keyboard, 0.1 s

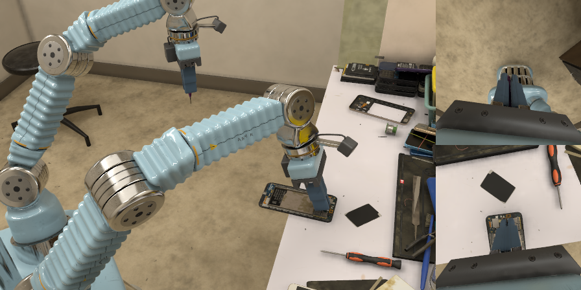R 162 674 655, 30 94 -17, -32 -7 -95, 2. L -104 578 966, 0 100 0, 27 0 -96, 7. Camera 695, -4 62 78, 100 6 0

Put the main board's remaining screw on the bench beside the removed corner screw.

R> r2 z3 L> x7
